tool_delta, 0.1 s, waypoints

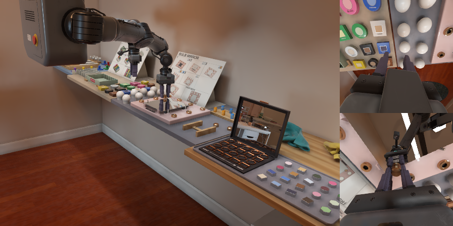R -6 483 1665, 0 100 0, -92 0 -39, 27. L -205 402 1829, 0 100 0, 36 0 -93, 42. Base. Camera 543, 2 33 94, 100 -5 0

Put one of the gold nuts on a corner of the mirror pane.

R500500501500500500515 L499500499500500499500
